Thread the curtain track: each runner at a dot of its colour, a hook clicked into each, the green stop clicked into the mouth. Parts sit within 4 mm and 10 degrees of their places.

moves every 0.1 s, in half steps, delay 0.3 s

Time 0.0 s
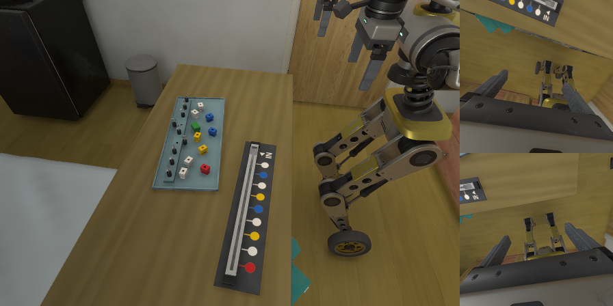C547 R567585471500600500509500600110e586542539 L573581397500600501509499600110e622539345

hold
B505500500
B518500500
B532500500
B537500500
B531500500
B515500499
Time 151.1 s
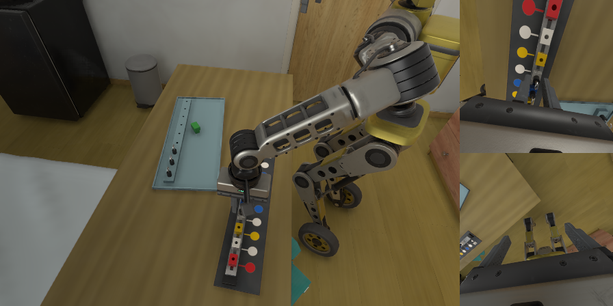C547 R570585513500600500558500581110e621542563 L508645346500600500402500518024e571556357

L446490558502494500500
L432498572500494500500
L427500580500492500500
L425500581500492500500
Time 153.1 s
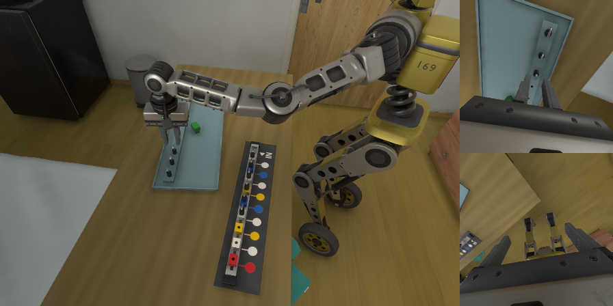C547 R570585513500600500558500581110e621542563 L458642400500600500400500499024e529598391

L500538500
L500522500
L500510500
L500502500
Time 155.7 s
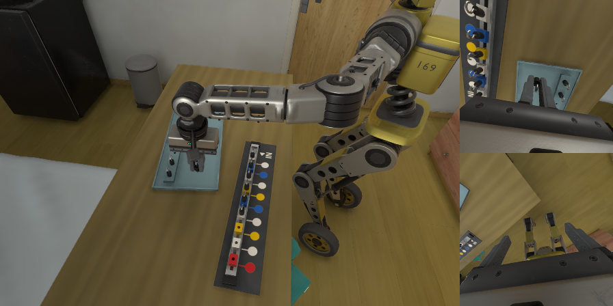C547 R570585513500600500558500581110e621542563 L481637369500600500400500510012e552572362

L561502418500506498500
L558506424500506498500
L548512432500506500500
L534518451
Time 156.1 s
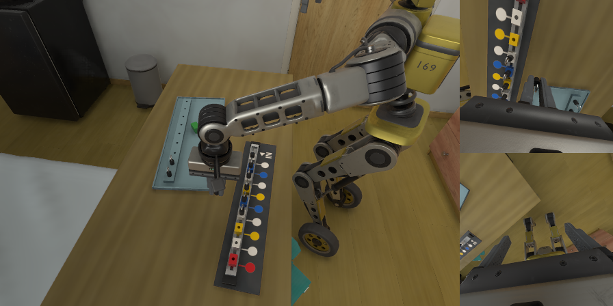C547 R570585513500600500558500581110e621542563 L494637351499600500401499513012e563559359

L521522471500504498500
L510518488
L502512496500502500500
L500504500
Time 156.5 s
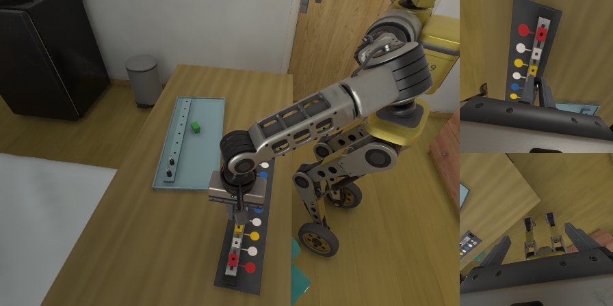C547 R570585513500600500558500581110e621542563 L505640337499600500401499517012e569557357

hold
L500500500
hold
hold
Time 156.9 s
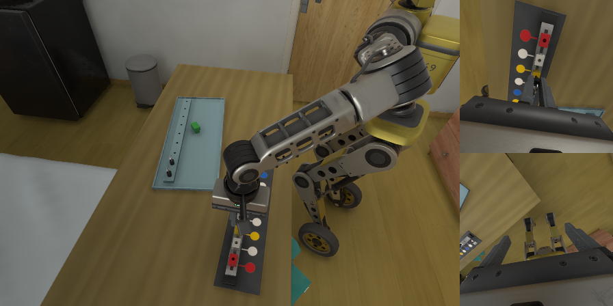C547 R570585513500600500558500581110e621542563 L506642335500600500402500519012e569558357

L500504504
L500506508
L500510506
L500510502
L502512500
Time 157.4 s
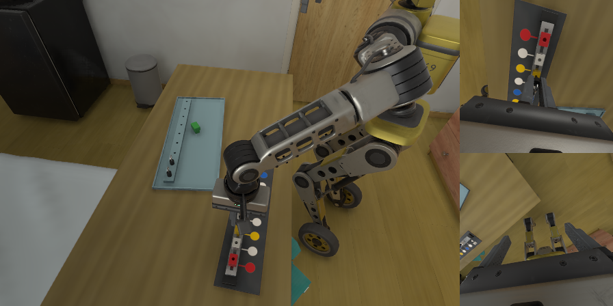C547 R570585513500600500558500581110e621542563 L506643335500600500402500519012e569558357

L500510500
L500510502
L500512500
L500512500
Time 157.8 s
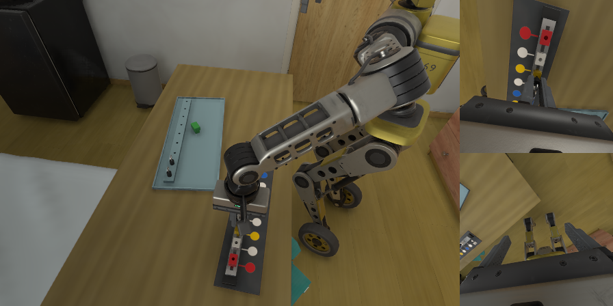C547 R570585513500600500558500581110e621542563 L507645336500600500402500519012e568559357

L500510500
L500510500
L500512500
L500516500
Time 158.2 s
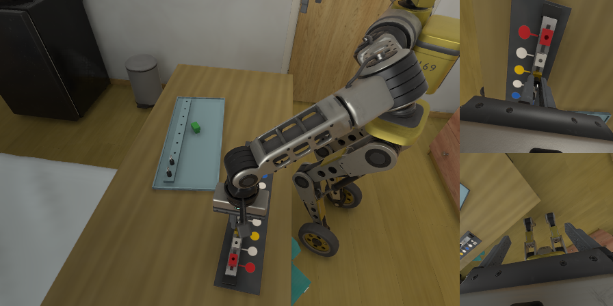C547 R570585513500600500558500581110e621542563 L506648336500600500402500519012e568560357

L500514500
L500510500
L500504500
L500498500
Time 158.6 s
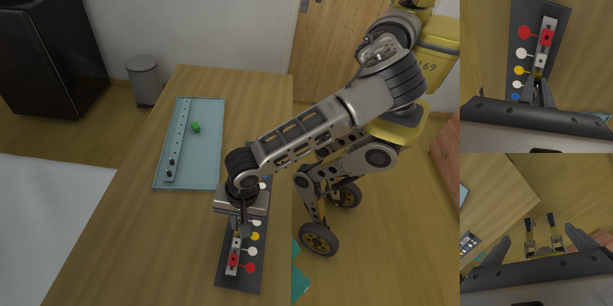C547 R570585514500600500558500581110e621542563 L506648336499600500402499518012e567560357

L500496500
hold
hold
L500502500
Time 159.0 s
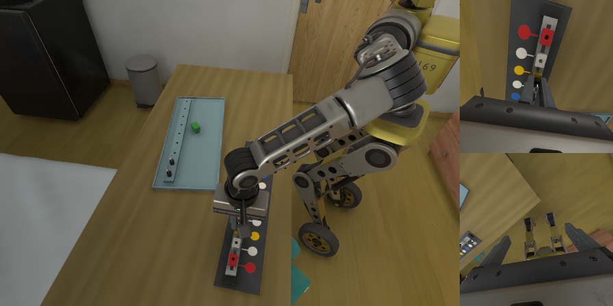C547 R570585513500600500558500581110e621543563 L506648336500600500402500519012e567560357

L500506500
hold
L500502500500500500512
hold
hold
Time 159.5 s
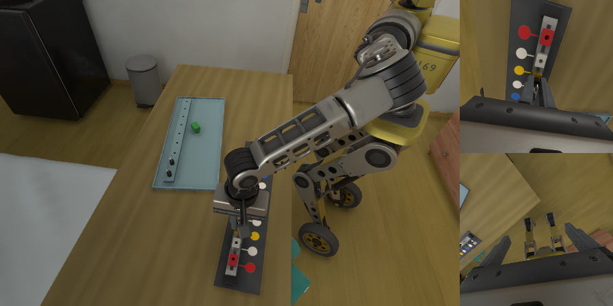C547 R570585513500600500558500581110e621542563 L506648336500600500402500518012e567560357

hold
L498498500
L498488500
L500474502
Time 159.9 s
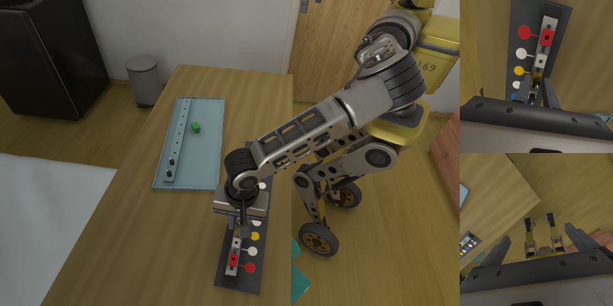C547 R570585513500600500558500581110e621542563 L506649336500600500402500518024e567560357

L500450502
L494434506500498500500
L481440521500494500500
L467458537500490500500
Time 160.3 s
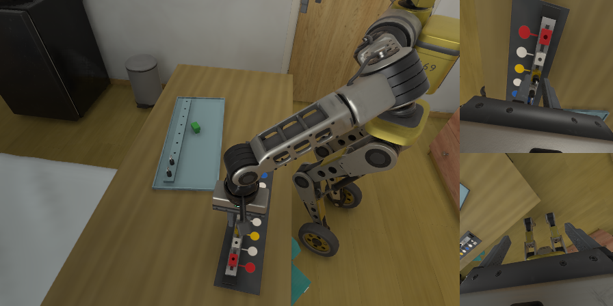C547 R570585513500600500558500581110e621542563 L506645336500600500402500519024e568559357

L450480556500490498500
L436496570500490498500
L429502578500488500500
L427500580500488502500
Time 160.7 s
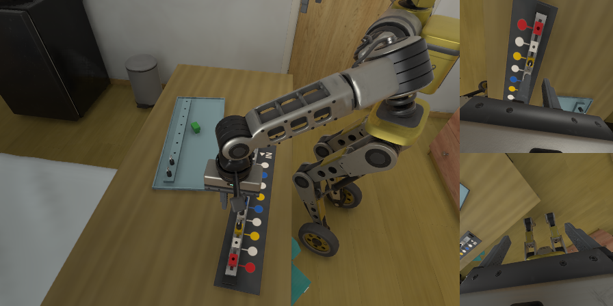C547 R570585513500600500558500581110e621542563 L501633342500600500401500513024e568555358

L427500580500490502500e446564512
L427502580500490502500e440606512
L428506572500490502500e439642526
L432510566500488502500e432646554
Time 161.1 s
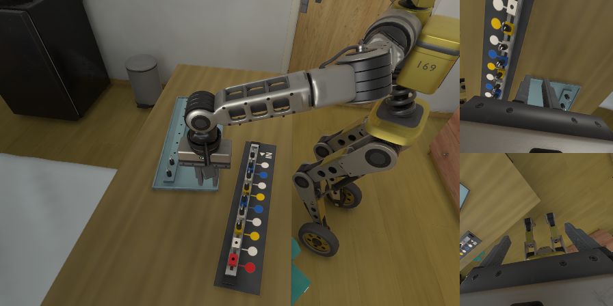C547 R570585513500600500558500581110e621542563 L486633359500600500400500505024e557561361

L434518568500486500500e427614584
L427522582500488502500e423566599
L434526574498490502500
L450524554498492502500
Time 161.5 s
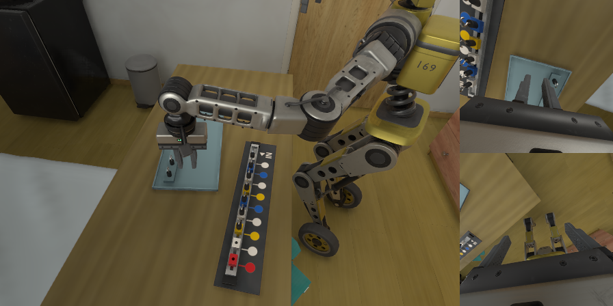C547 R570585513500600500558500581110e621542563 L471635374500600500400500496024e544588367

L467518535500494502500
L483514517500494502500
hold
L498502500
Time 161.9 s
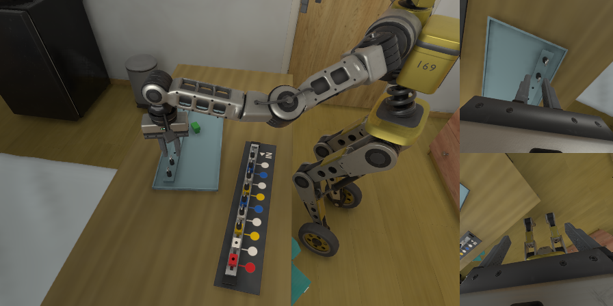C547 R570585513500600500558500581110e621542563 L459641388501600500401501489024e531597387

hold
hold
L500522500500510500500
L500544500500516500500
L500548500500512500500
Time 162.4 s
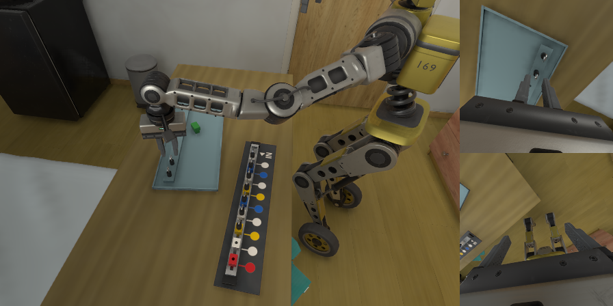C547 R570585513500600500558500581110e621542563 L458642390500600500401500486024e529597390

L500536500
L500522500
L500510500
hold
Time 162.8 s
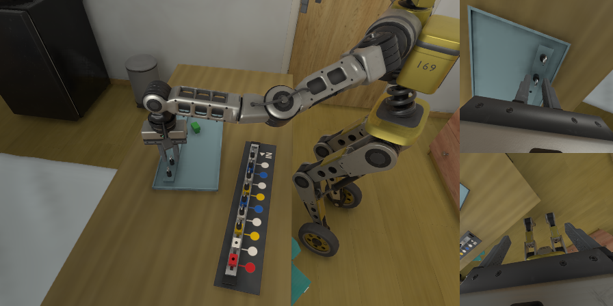C547 R570585513500600500558500581110e621542563 L458649390500600500400500494024e530600390

hold
L500500500500500500476
hold
hold
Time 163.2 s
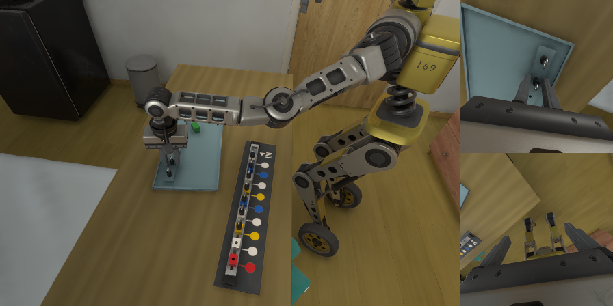C547 R570585513500600500558500581110e621542563 L458653390500600500400500495024e530601390

hold
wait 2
L500488500
L502472498
L508448490
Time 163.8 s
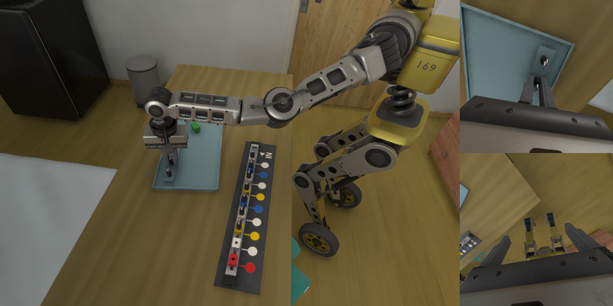C547 R570585513500600500558500581110e621542563 L458652390500600500400500495012e530601390

L515434479500502500500
L529442459500504500500
L542462441500504500500
L554482426500504498500
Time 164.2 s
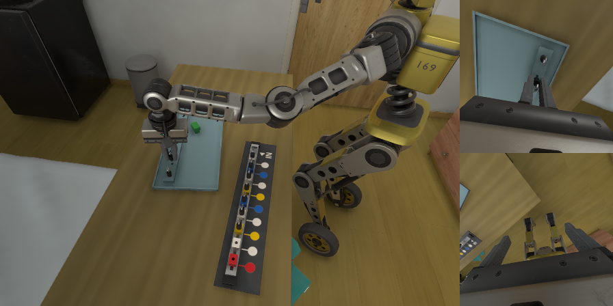C547 R570585513500600500558500581110e621542563 L459644388500600500400500495012e530599388

L559494420500506500500
L561500420502506500500
L559498422502506498500e560384446
L559500422500504498500e549386470
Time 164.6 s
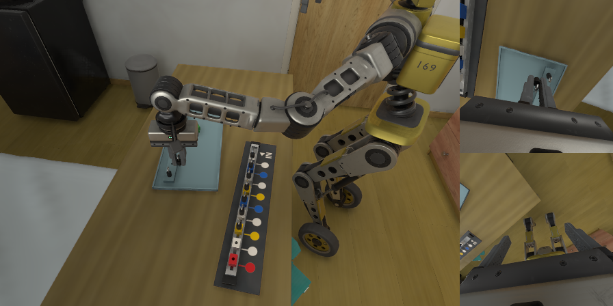C547 R570585513500600500558500581110e621542563 L468637375500600500400500498012e538594375

L561500418502504500500
L563500416502504500500
L561500416500504498500
L561502418500504498500
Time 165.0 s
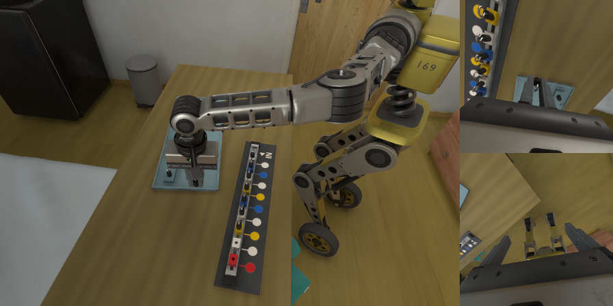C547 R570585513500600500558500581110e621542563 L481637357500600499400500502012e551572363

L559502420500504500500
L556506426500504500500
L548512434500504498500
L534518453500504498500
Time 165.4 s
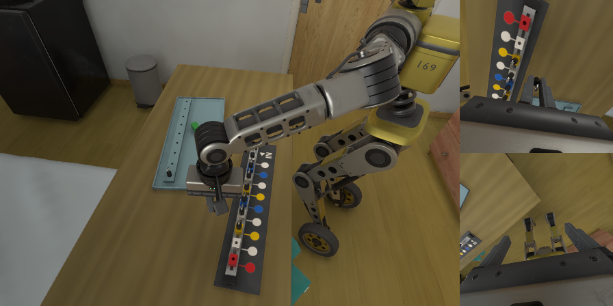C547 R570585513500600500558500581110e621542563 L495637339500600500400500505012e560562360

L521522471500504500500
L510520488498504500500
L502512496
hold
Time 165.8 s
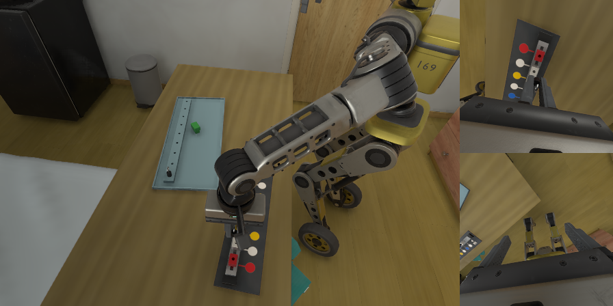C547 R570585513500600500558500581110e621542563 L504640326500600501400500509012e564561358

hold
L500500502
hold
hold
L502504502
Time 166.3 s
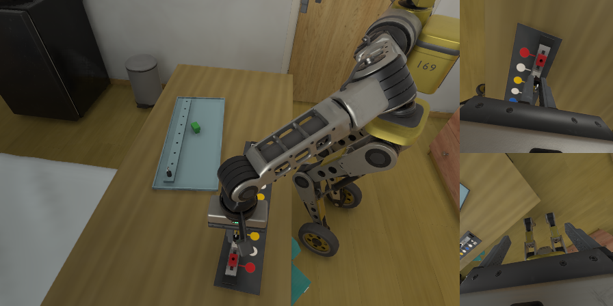C547 R570585513500600500558500581110e621542563 L505642325500600500400500510012e564562357

L502508506
L500510506
L500510502
L500510500
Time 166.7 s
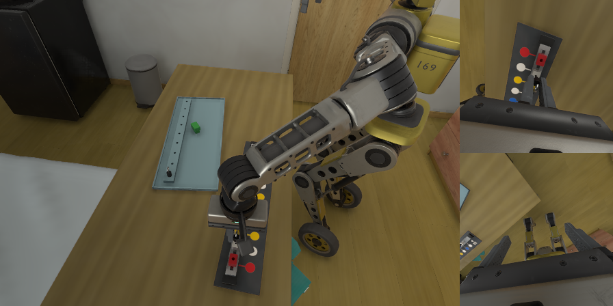C547 R570585513500600500558500581110e621542563 L505643326500600500400500510012e564562357

L500510500
L500512500
L500512500
L500512500
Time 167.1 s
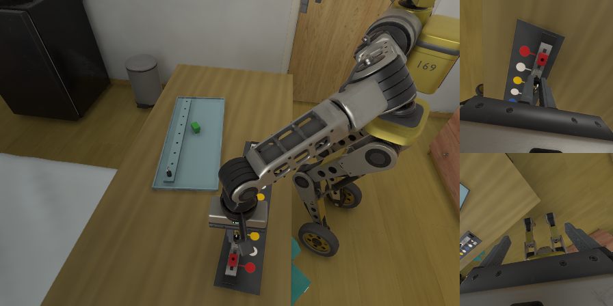C547 R570585513500600500558500581110e621542563 L505645326500600500400500510012e564562357

L500512500
L500512500
L500512500
L500514500
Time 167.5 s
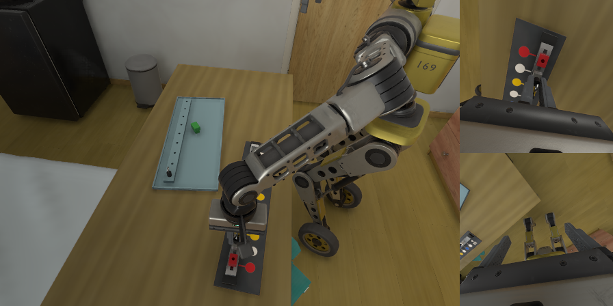C547 R570585513500600500558500581110e621542563 L505648326500600500400500510012e564563357

L500512500
L500508500
L500502500
L500498500
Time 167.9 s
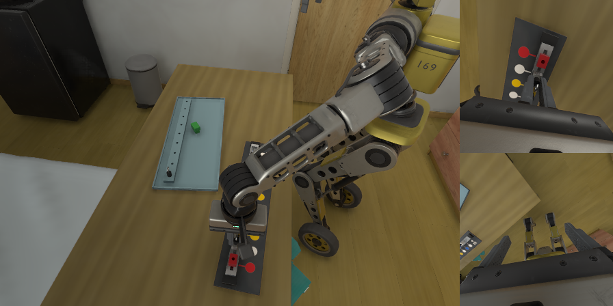C547 R570585514500600500558500581110e621542563 L505648326499600500400499510012e563564357

L500496500
hold
hold
hold
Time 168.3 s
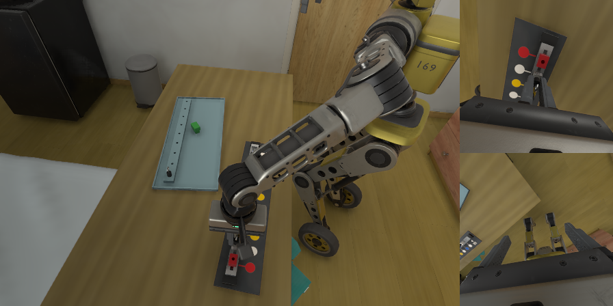C547 R570585513500600500558500581110e621542563 L505648326500600500400500510012e563564357

L500502500
L500506500
hold
L500504500502500500512
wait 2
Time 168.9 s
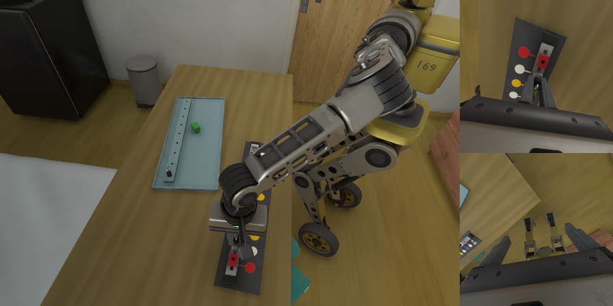C547 R570585513500600500558500581110e621542563 L505648326500600500400500510012e563564357

hold
L500496502
L500486500
L500472500
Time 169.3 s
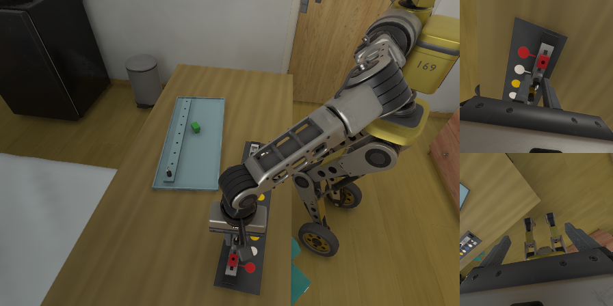C547 R570585513500600500558500581110e621542563 L505649326500600500400500510024e563564357

L498450502498500500500
L494434506
L481438519496502500500
L467456537494502500500
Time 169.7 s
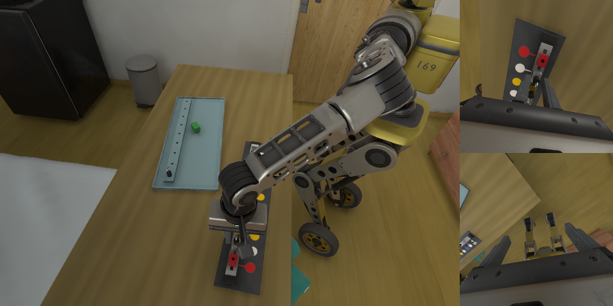C547 R570585513500600500558500581110e621542563 L505646326500600500400500510024e564563357

L450478556494502500500
L438494568494502500500
L430502576492504500500
L428500576492504502500
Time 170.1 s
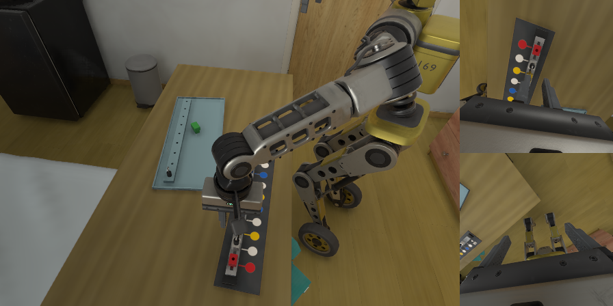C547 R570585513500600500558500581110e621542563 L501633331500600497401500511024e565557359

L432500574494502502500e458542513
L436500570494502502500e458572507
L444502560494504502500e460594507
L452504548e462620513
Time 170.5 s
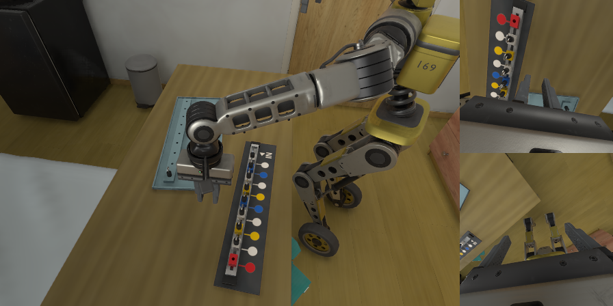C547 R570585513500600500558500581110e621542563 L486632347499600492401500513024e556561362

L461506537496500502500e461624531
L461508539496500502500e456594547
L450514554494502502500e446566566
L438524566492502502500
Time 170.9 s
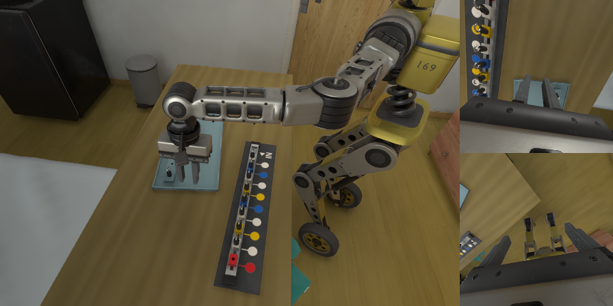C547 R570585513500600500558500581110e621542563 L475633360499599488401500515024e547581365

L442528562492504502500
L454524550492504502500
L473518529492502502500
L486514512
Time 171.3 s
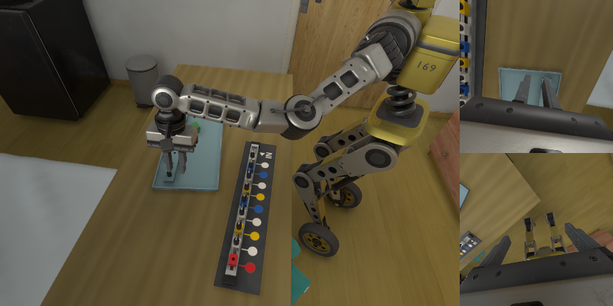C547 R570585513500600500558500581110e621543563 L464637371498599485401500515024e536597378

L494508502
hold
L500500500
hold
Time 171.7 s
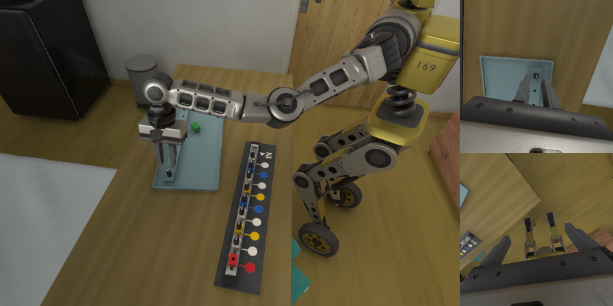C547 R570585513500600500558500581110e621542563 L458641378497598480401500517024e531599387

hold
hold
L500524500500506500500
L500546500500510500500
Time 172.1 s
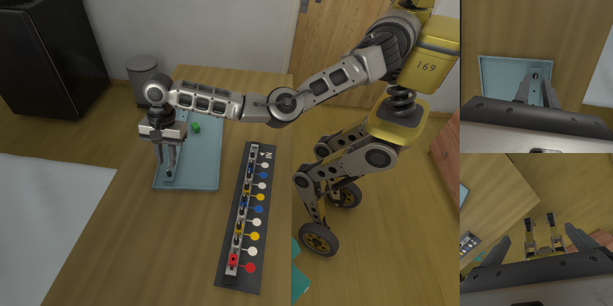C547 R570585513500600500558500581110e621543563 L457642378497598480401500517024e531599388

L500548500
L500536500500502500500
L500522500
L500510500
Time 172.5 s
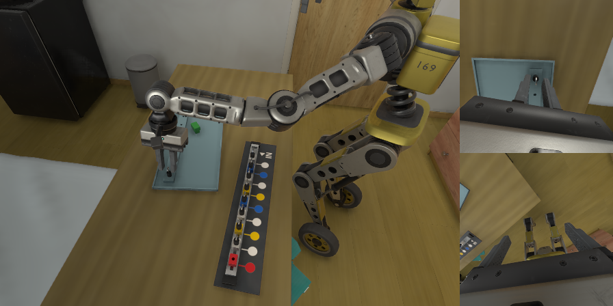C547 R570585513500600500558500581110e621543563 L457648378496598480402500521024e531601387

hold
hold
L500500500500500500476
hold
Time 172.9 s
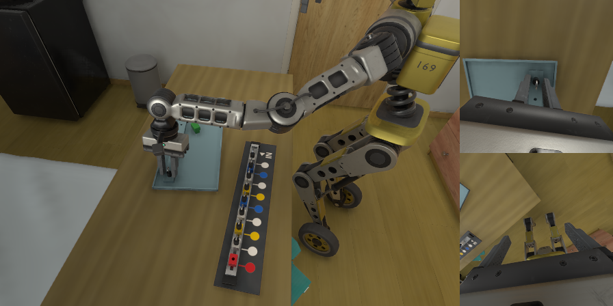C547 R570585513500600500558500581110e621543563 L457652378496598480402500522024e532602387

hold
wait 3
L500488500
L502472498
L508448490
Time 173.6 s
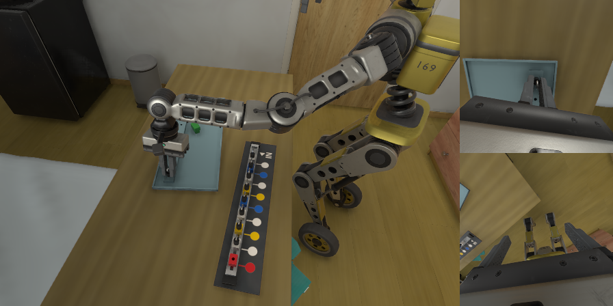C547 R570585513500600500558500581110e621543563 L457652378496598480402500522012e532602387

L517436479500502500500
L531444459
L546462438
L556480424500502500500
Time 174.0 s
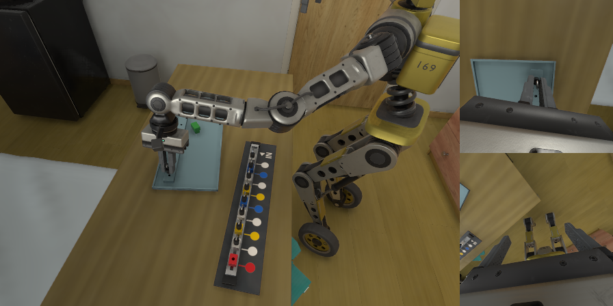C547 R570585513500600500558500581110e621543563 L458646378495598480402500522012e532600386

L559494420
L561500420500502498500e564362438
L565500420e555354464
L567498416502500500500e551392480
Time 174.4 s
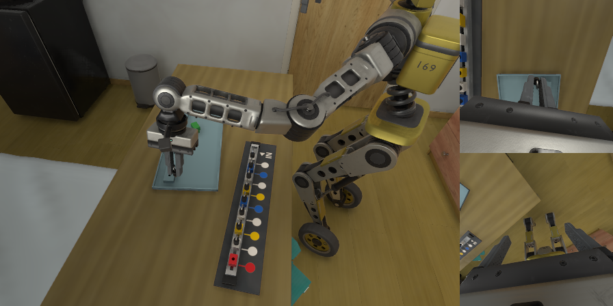C547 R570585513500600500558500581110e621543563 L467637365495598480403500523012e541593371

L565500414
L565500414
L565500416500502498500
L563500416
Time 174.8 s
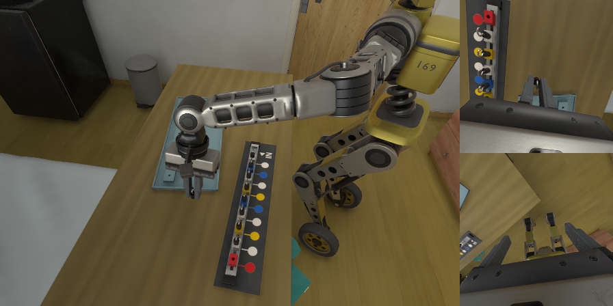C547 R570585513500600500558500581110e621543563 L480637348494598479403500525012e554567362

L559502420
L550508434500502500500
L538512451
L521518471
